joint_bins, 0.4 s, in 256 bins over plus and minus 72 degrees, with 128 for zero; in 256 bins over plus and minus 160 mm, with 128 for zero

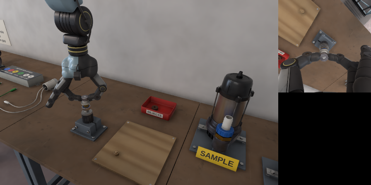R joints 36 22 26 135 -21 27 -121, 490 -103 906, -1 0 -100, -60 80 1, 19, tips 0 -24 157, 30 115 165, 0 18 159, -30 115 165. Torso joints 488. Camera 83 -557 1274, 76 42 -50, 50 -87 3

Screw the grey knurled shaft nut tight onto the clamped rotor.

112 126 110 128 143 126 186 6 128 129 128 128 121 133 128 127 128 128 120 133 128
